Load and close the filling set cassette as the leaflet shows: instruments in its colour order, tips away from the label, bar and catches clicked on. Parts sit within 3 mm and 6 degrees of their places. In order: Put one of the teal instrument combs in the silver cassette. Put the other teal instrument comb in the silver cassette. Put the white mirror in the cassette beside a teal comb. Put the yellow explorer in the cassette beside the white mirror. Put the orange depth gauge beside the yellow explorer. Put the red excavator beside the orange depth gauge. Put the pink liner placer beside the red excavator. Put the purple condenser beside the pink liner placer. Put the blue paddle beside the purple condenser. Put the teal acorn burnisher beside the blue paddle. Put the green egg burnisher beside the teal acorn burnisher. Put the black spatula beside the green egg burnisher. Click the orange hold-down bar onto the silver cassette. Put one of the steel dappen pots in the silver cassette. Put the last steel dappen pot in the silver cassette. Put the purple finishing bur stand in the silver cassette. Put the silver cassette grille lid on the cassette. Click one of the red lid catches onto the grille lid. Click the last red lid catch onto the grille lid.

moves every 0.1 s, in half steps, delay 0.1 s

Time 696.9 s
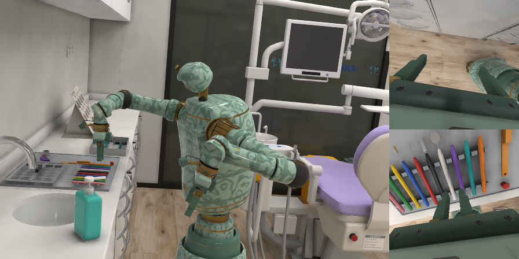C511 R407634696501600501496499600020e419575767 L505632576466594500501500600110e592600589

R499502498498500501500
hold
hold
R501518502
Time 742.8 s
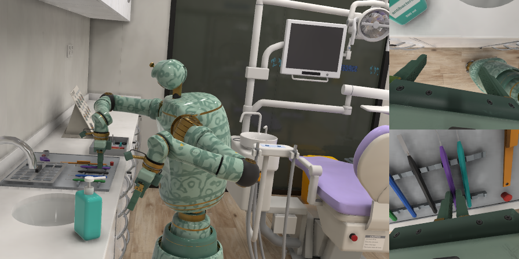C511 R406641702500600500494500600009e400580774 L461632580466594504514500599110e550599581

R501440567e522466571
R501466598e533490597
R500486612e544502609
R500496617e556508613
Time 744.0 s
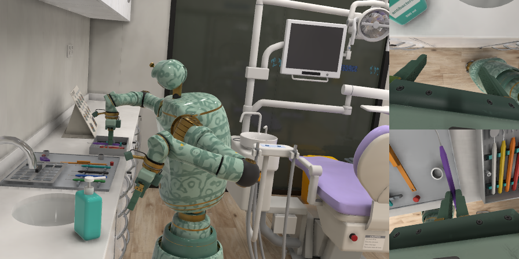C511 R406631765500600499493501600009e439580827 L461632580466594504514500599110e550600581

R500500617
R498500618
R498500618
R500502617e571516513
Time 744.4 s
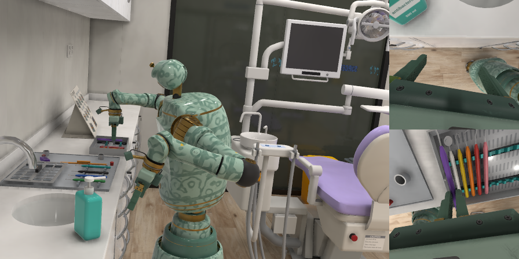C511 R406631789500600499493501600009e460583835 L461632580466594504514500599110e550600581

R500508617502498499500e561520508
R499522596
R502542562
R502542531
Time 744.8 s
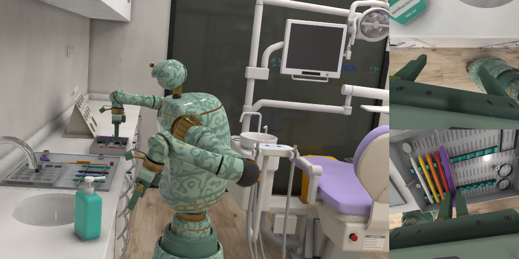C511 R406634811501600499492501600009e472586837 L461632580466594504514500599110e550600581

R500520512
R499504503
hold
hold
R502518499
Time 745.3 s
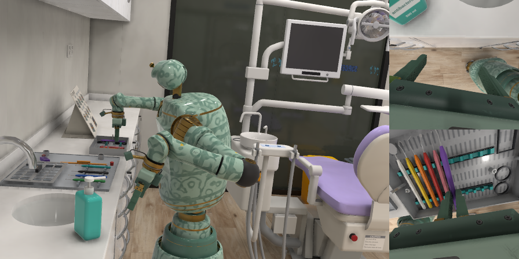C511 R406638813500600500492500600009e474587837 L461632580466594504514500599110e550600581

R501534502499500503500
R501532502
R501520502
R502510499
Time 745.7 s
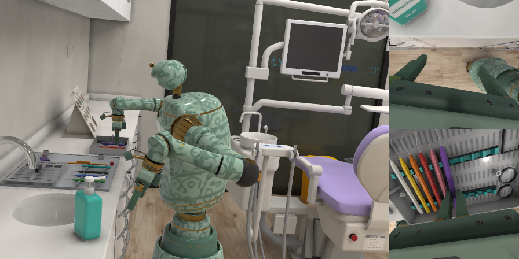C511 R406643813500600500492500600009e475587837 L461632580466594504514500599110e550600581

R500504500500500500510
R500502500500500500504
R501502497
hold
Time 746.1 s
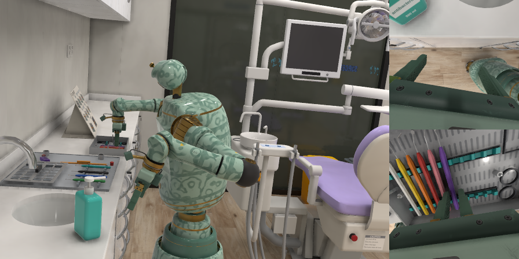C511 R406644814499600500492500600018e475587837 L461632580466594504514500599110e550600581

R500494500
R501460497e497502499
R501428486e493496497
R501430451e476488498
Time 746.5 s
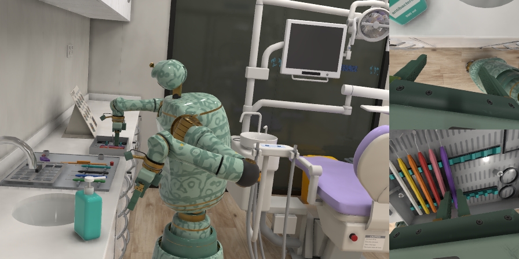C511 R406642813499600500492500600013e475587837 L461632580466594504514500599110e550600581

R502454417e457486498
R502476394e443488495
R504490386
R503498381
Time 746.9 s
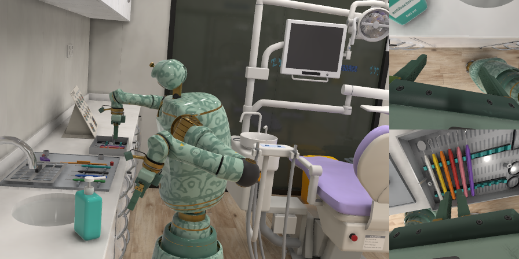C511 R406631798499600500492500600013e467585836 L461632580466594504514500599110e550599581

R503500381499502498506
R504500383
R504500383
R503498381
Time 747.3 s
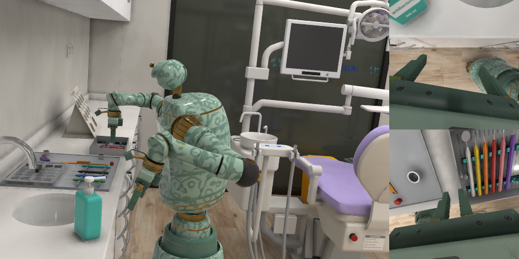C511 R407631774500600501493499600019e449582832 L461632580466594504514500599110e550600581

R502498382
R503500381e394474421
R503500381e401474413
R502498382
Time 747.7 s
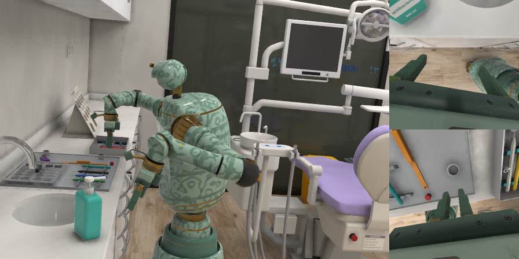C511 R407631749500600501493499600019e426578818 L461632580466594504514501599110e550600581

R503500384
R503500381
R502498380
R502498382
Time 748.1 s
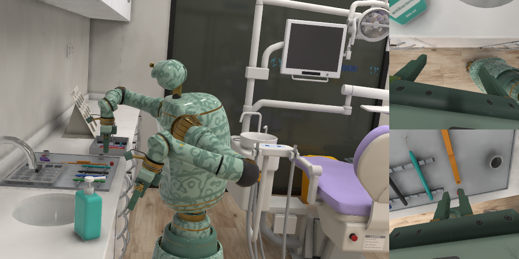C511 R407631724500600500493500600019e409573796 L461632580466594504514501599110e550600581

R503498381e461496381
R503500381498502501500e471500382
R502500380e481500383
R500500381e492500381
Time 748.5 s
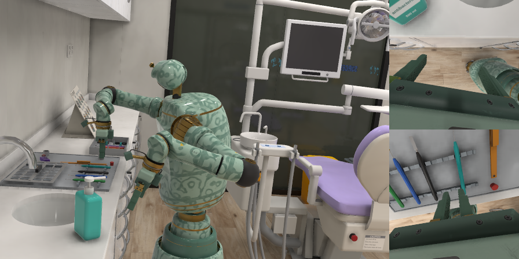C511 R408631700500600501493499600019e400572772 L461632580466594504514501599110e550600581

R502502387e500502388
R504516409e503516412
R503530440
R500524469
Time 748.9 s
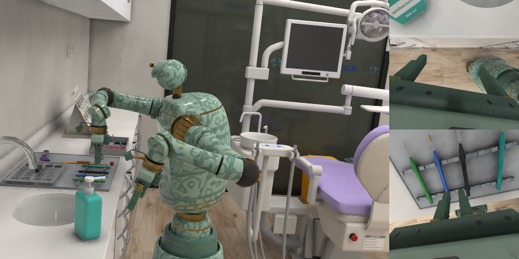C511 R408632678500600501493499600019e399572749 L461632580466594504514500599110e550600581

hold
R500500500
hold
hold
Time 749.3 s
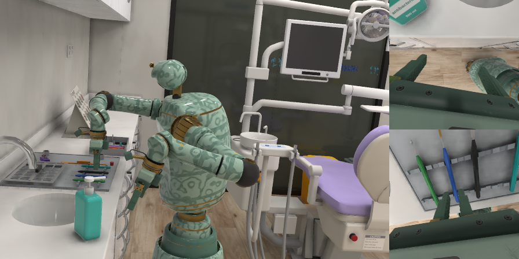C511 R408636674500600500493500600019e400575745 L461632580466594504514500599110e550600581

hold
R500520500
R503538501
R503542501
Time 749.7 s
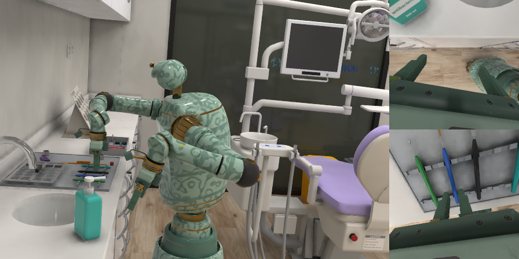C511 R408638674500600500493500600019e399576746 L461632580466594504514500599110e550600581

R500532500
R500518500
R500508500
hold
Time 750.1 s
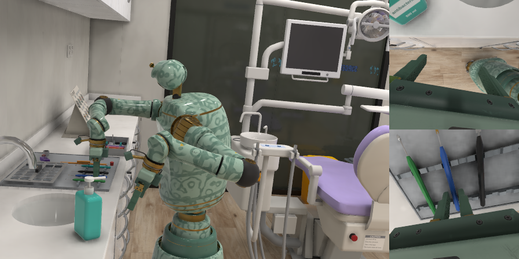C511 R408644674500600500494500600019e399581745 L461632580466594504514500599110e550600581

hold
R501498502500500500481
hold
hold
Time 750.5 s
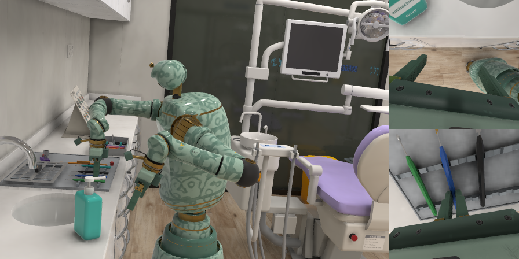C511 R408644674500600500493500600009e399581745 L461632580466594504514500599110e550600581

hold
R500494500
R500462504
R501430513
R499428545
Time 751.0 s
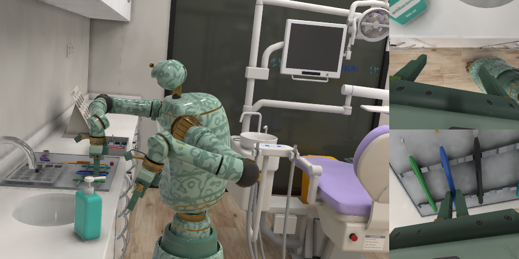C511 R408639674500600500493500600009e399579746 L461632580466594504514500599110e550600581

R499452580e497470576
R497476604e498490602
R498492613e505500609
R500498612
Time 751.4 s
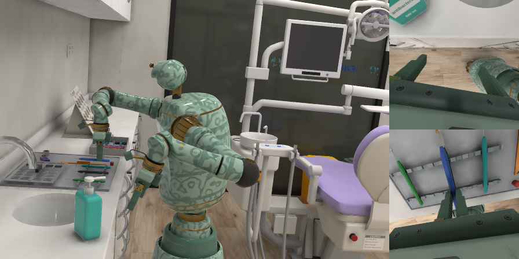C511 R408631691499600499493501600009e399571761 L461632580466594504514500599110e550600581

R501500614
R499502615
R498502618
R499500615
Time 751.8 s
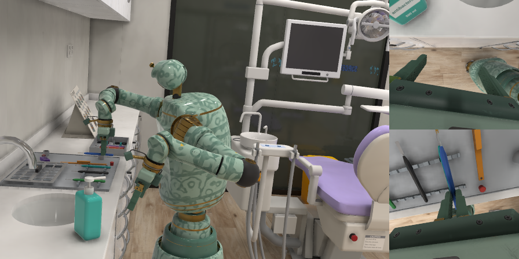C511 R408631715499600499493501600009e403572785 L461632580466594504514500599110e550600581

R499500615e562520610
R499500615502498499500
R498500613
R499500615
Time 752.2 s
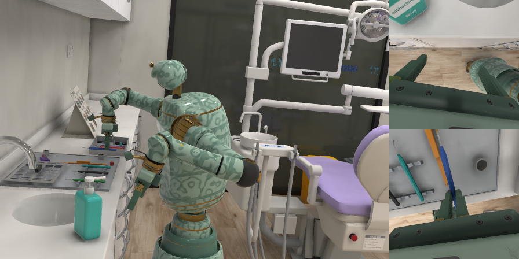C511 R407630739500600499493501600009e416576808 L461632580466594504514500599110e550600581

R499502615
R499502615
R499500615
R498500613502500499500
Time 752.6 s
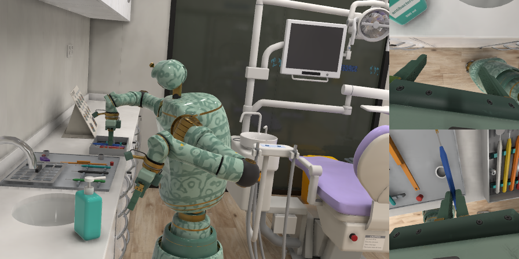C511 R407631762500600499493501600009e437580826 L461632580466594504514500599110e550600581

R497500616
R497502616
R498502613
R497500616
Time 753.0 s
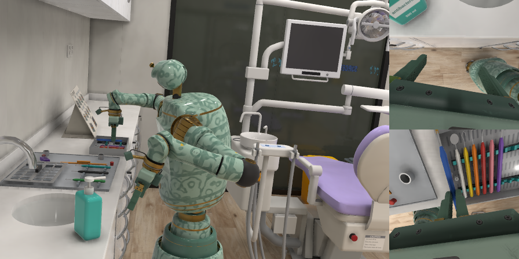C511 R406631786500600499493501600009e457583834 L461632580466594504514500599110e550600581

R497500616e562514510
R497506616e552518506
R497514607e542518503
R500532577
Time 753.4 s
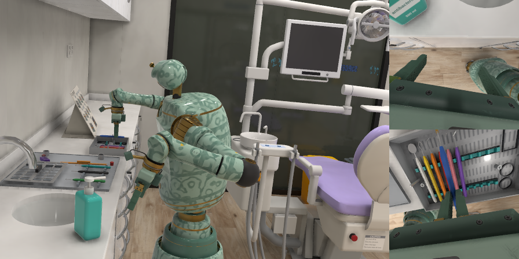C511 R406631810500600499493501600009e471586837 L461632580466594504514500599110e550600581

R500544542
R501532518
R501512506
hold
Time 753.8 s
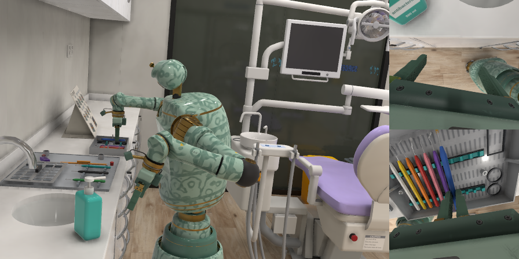C511 R406638818500600500493500600009e475588837 L461632580466594504514500599110e550600581

hold
R500516500
R500532500501498502500
R500532500
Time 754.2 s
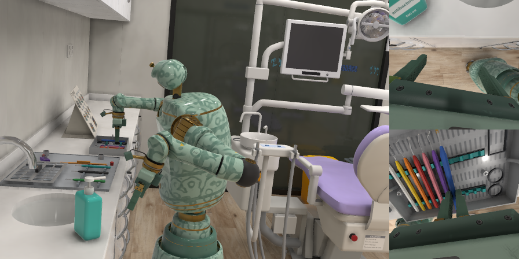C511 R406640818500600500492500600009e475588837 L461632580466594504514500599110e550600581

R500520500
R502510499
R500504500500502500510
R500502500500502500504
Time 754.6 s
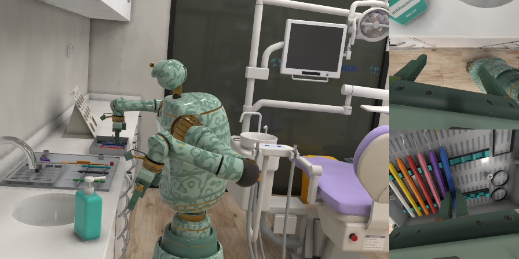C511 R406645818499600501492499600009e476588837 L461632580466594504514500599110e550600581

hold
hold
R502492499
R501462497
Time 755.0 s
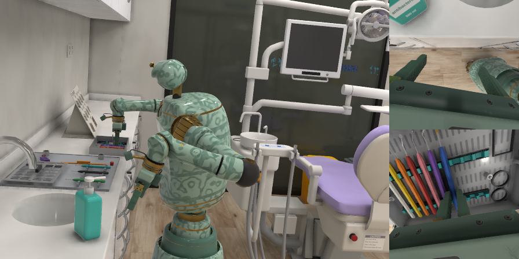C511 R406645818500600501492499600013e476588837 L461632580466594504514500599110e550600581

R500432488e496496500
R499432456e480494498
R500450423
R502474398
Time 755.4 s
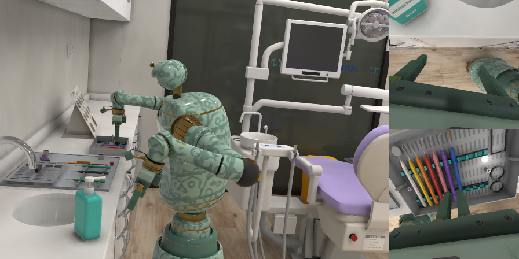C511 R406633812499600501493499600013e474587837 L461632580466594504514500599110e550600581

R502490391499500498506
R503500389
R503502389
R503500389
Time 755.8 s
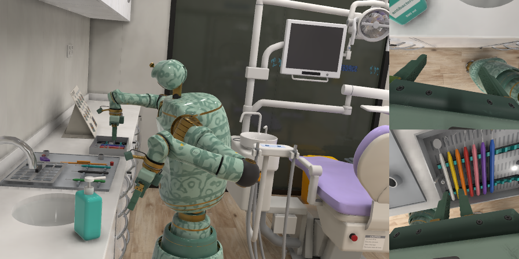C511 R406631789499600501493499600019e463584836 L461632580466594504514500599110e550600581

R502498387
R500500388
R502500387e397480450
R503500389
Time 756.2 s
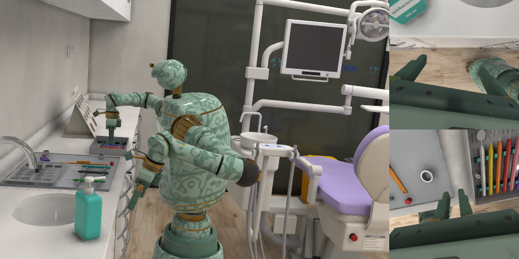C511 R406631766500600501493499600019e444581830 L461632580466594504514500599110e550600581

R501498390
R500500388
R500500388
R502500387
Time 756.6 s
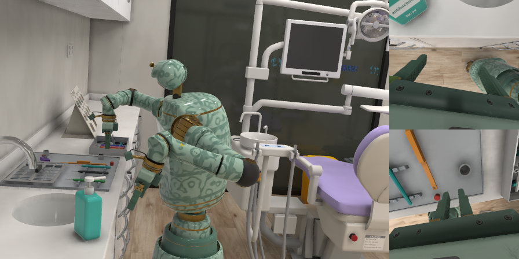C511 R406631742500600501493499600019e423577815 L461632580466594504514500599110e550599581

R502500387
R502500387500502500500
R501502392
R502516415
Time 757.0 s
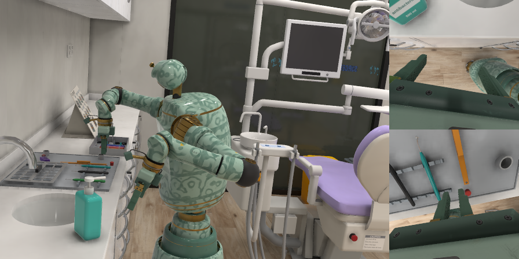C511 R406631719500600501493499600019e407573794 L461632580466594504514501599110e550599581

R500530446
R501526474
hold
hold
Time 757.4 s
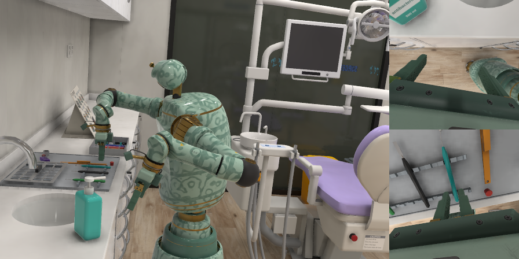C511 R406636709500600501494499600019e402575780 L461632580466594504514500599110e550599581

hold
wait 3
R499498503
hold
hold
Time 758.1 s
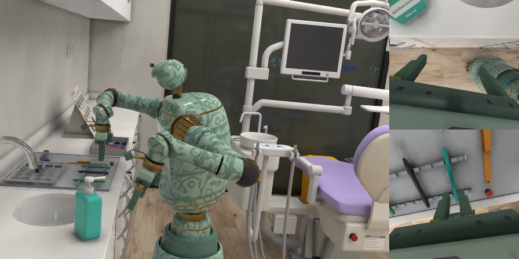C511 R406636709500600500493500600019e402575781 L461632580466594504514500599110e550600581

hold
R500520500
R500540500
R500542500
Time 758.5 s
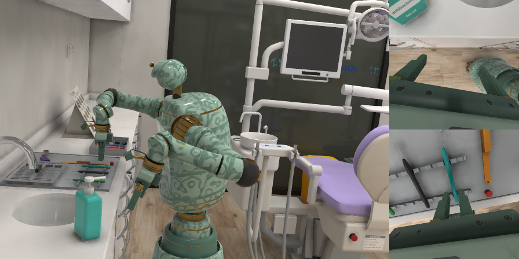C511 R406637709500600501493499600019e402576781 L461632580466594504514500599110e550600581

R500532500
R500520500
hold
hold
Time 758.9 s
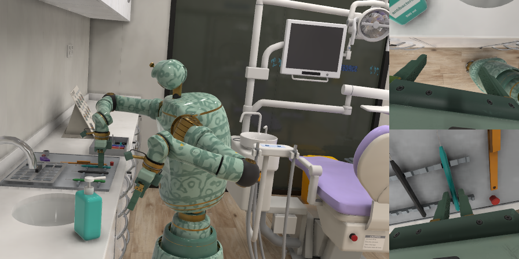C511 R406644709500600501494499600019e401581780 L461632580466594504514500599110e550600581

R501500502498500501481
hold
hold
hold
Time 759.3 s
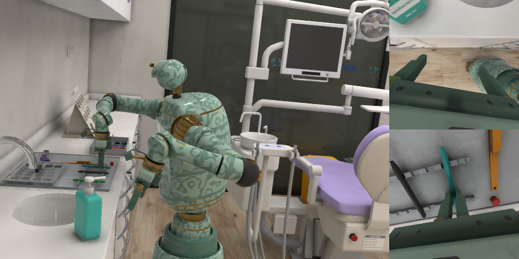C511 R406644709500600500494500600009e401581781 L461632580466594504514500599110e550600581

R500494500
R501464502
R501434509e506460513
R500430539
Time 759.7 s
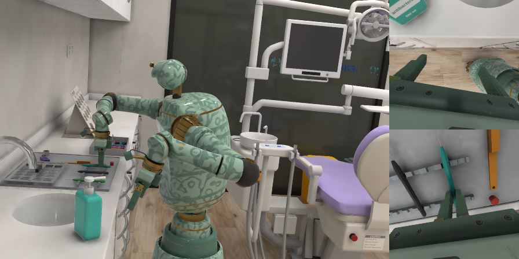C511 R406642709500600500493500600009e401579781 L461632580466594504514500599110e550600581

R500450574
R501472598
R500490605
R501498609
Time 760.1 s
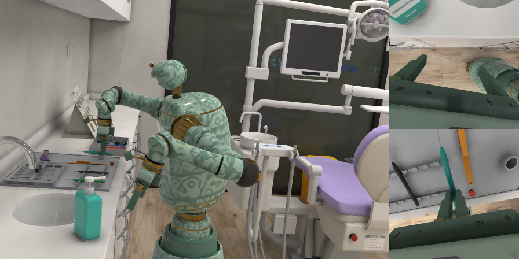C511 R406631722499600499493501600009e408573795 L461632580466594504514500599110e550600581

R501500609502498499500
R501500609
R501502609
R499500608
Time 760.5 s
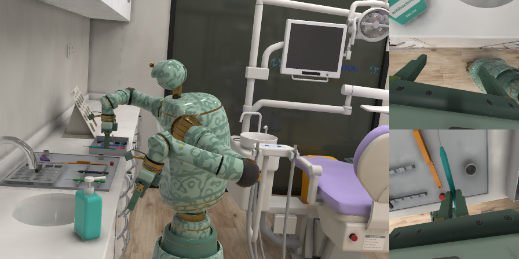C511 R405631745500600499493501600009e423576816 L461632580466594504514500599110e550600581

R501500607
R501500609502500499500
R501500609
R499500610
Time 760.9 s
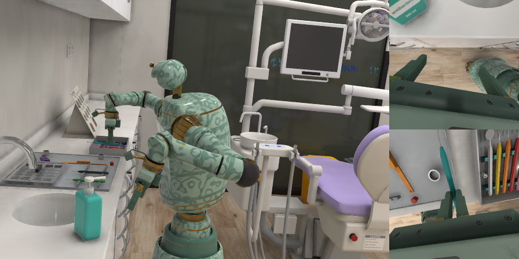C511 R405631767500600499493501600009e443580829 L461632580466594504514500599110e550600581

R499502610
R500502612
R501500609
R501500609
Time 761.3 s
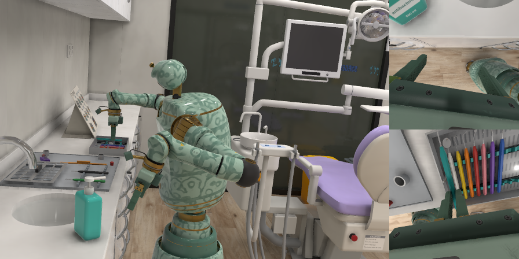C511 R405631790500600499493501600009e461583835 L461632580466594504514500599110e550600581

R499500610e551514507
R499506608e542518503
R500516600
R501532572
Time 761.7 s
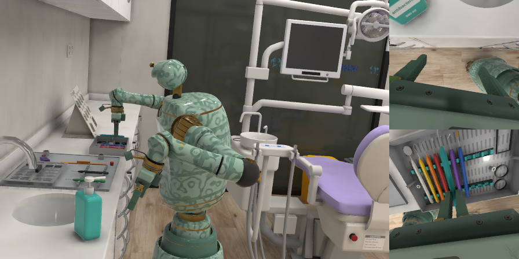C511 R405631812500600499493501600009e473586837 L461632580466594504514500599110e550600581

R501542541
R500532516
hold
R501500502500498500500
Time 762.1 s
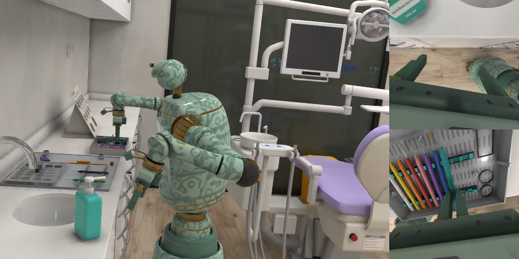C511 R405638823500600500493500600009e476587837 L461632580466594504514500599110e550600581

hold
R500500500
R500504500
R502518499
